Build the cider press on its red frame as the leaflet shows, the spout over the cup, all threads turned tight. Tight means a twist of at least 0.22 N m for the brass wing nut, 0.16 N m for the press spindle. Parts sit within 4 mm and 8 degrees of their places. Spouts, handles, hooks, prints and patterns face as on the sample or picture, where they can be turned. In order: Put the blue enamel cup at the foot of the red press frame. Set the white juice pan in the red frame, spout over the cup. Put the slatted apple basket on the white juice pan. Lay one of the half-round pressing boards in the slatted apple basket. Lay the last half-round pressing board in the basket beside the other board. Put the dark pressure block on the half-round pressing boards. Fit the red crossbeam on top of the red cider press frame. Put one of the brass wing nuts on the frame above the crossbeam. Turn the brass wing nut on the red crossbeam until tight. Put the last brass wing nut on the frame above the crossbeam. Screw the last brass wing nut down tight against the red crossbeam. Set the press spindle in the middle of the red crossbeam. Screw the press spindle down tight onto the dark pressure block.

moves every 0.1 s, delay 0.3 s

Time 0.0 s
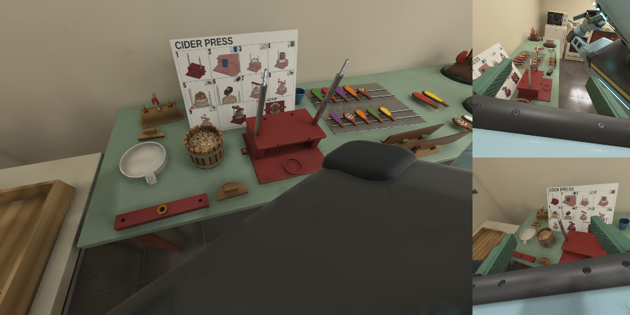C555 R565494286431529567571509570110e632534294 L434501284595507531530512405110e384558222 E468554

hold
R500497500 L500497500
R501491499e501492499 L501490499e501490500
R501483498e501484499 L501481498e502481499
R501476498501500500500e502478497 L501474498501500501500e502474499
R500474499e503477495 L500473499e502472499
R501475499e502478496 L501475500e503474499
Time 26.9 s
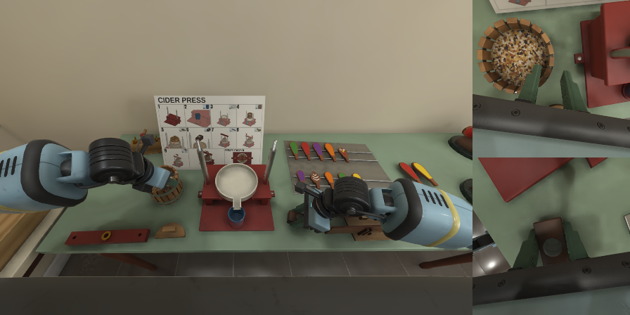C548 R546635298463592510528500596035e634570254 L445610318513592538594500467030e370559263 E500548

L503521509499500500500
L503518508
L502510504
L500503501
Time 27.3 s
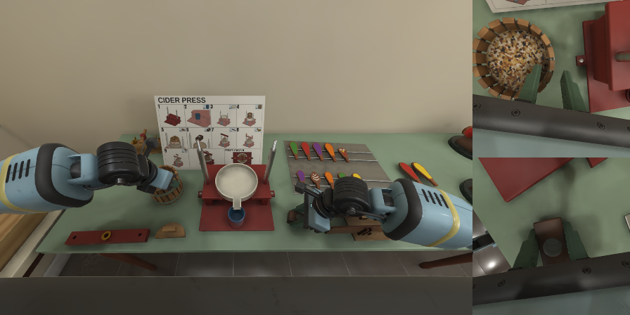C548 R546635298463592510528500596035e634570254 L446616320513592537594500467030e372562264 E500548

hold
L500500500500499500470
hold
hold
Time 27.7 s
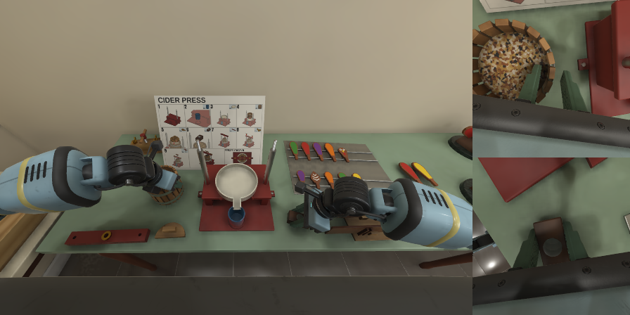C548 R546635298463592510528500596035e634570254 L446619322513592537594500467030e372563264 E500548

hold
hold
hold
L500489500
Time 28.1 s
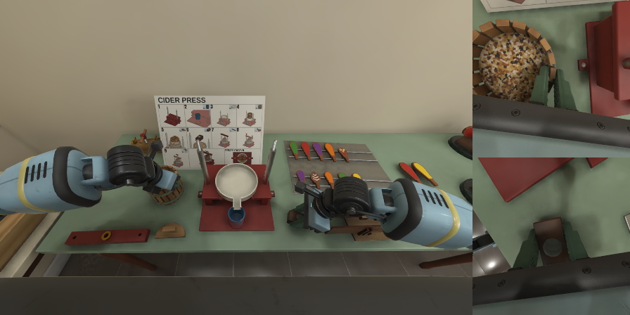C548 R546635298463592510528500596035e634570254 L446619322512592537595500468010e373563265 E500548

L501476500
L504461503501501501500
L507451504e505479512
L512446506501502501500e510477517
L516445509501503501500e513477520
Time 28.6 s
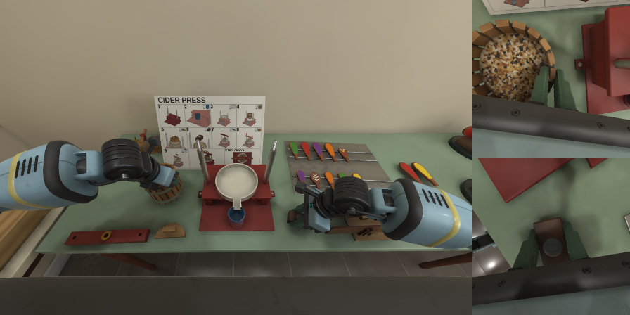C548 R546635298463592510528500596035e634570254 L447610322513592536595499468010e373560266 E500548

L519446510501503501500e517478522
L519445510501503501500e518477521
L519446509e519475520
L518447509501502501500e520475519
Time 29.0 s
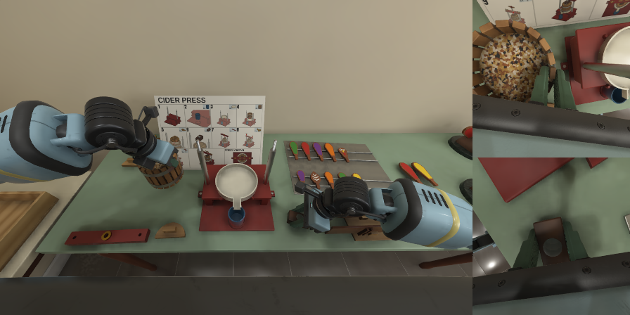C548 R546635298463592510528500596035e634570254 L454588325514592535594499465010e378551274 E500548

L518447509501503501500e523472518
L519446509502503501500
L522447508502503501500
L526450505501503500500
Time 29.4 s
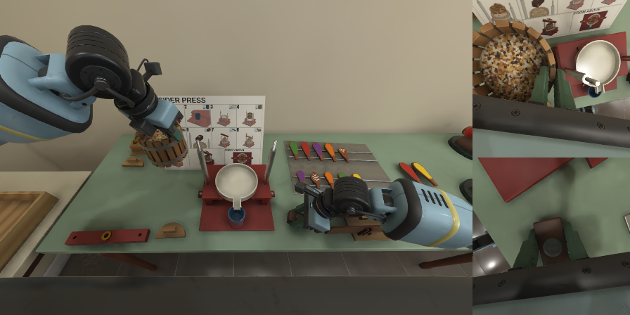C548 R546635298463592510528500596035e634570254 L462565329515593535592499461010e387540282 E500548

L533456500501503500500
L540464494501503501500
L542476489501502501500
L540485486501502501500
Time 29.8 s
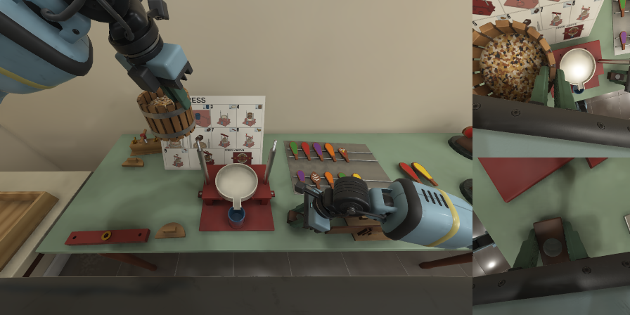C548 R546635298463593510528500596035e634570254 L473544332517592534590499457010e400528288 E500548

L531493487
L523497490501501500500
L520500491501501500500
L523502489501502501500
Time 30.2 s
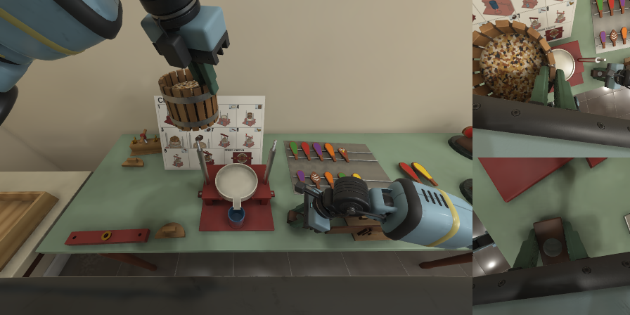C548 R546635298463592510528500596035e633570254 L490537327518592534589500455010e413521293 E500548

L530509485
L535517483501502501500
L532528485
L525538488501501501500
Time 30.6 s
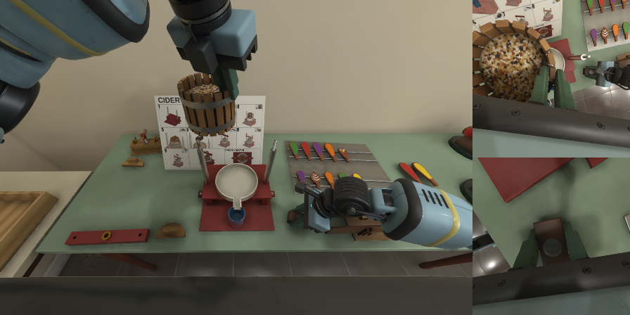C548 R546635298463592510528500596035e634570254 L500540322519592534588499453010e421521294 E500548

L514547493
L506552496
L501554498
L499553499e494526502
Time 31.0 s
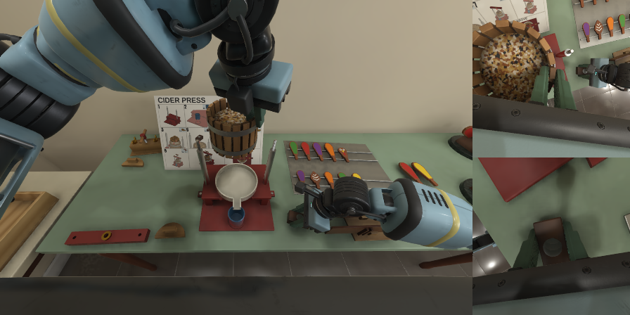C548 R546635298463592510528500596035e633570254 L512556317519592534587500451010e428528297 E500548

L499548500e495524501
L499542500e497522501
L499532499e498517501
L499520499e499510500
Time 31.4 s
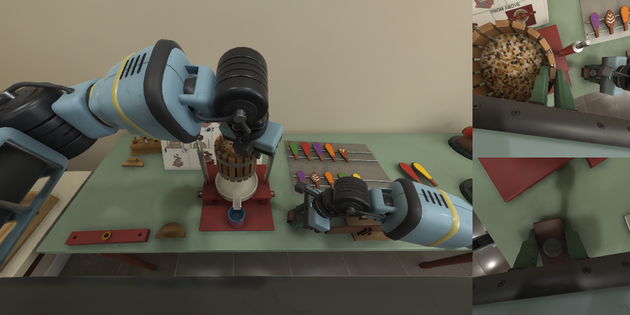C548 R546635298463592510528500596035e634570254 L512579317520592534587500451010e426541299 E500548

L500508499e500503500
L500501500
hold
hold
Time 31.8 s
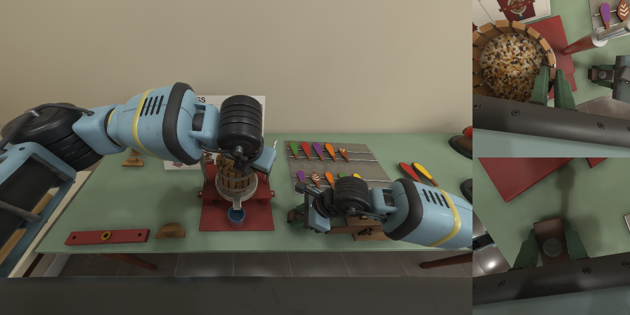C548 R546635298463592510528500596035e634570254 L512590316519592534587500452010e425546298 E500548

L500504500501501501500
L500511501
L500514501501500501500
L500511501
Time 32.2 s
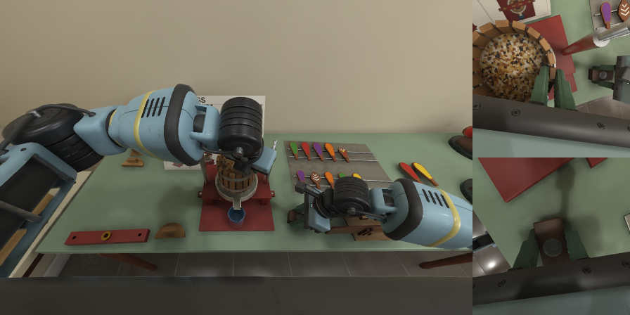C548 R546635297463592510528500596035e634570254 L512590317519592534587500451010e425546298 E500548

L500507500
L499505500
L499503499
L499500499
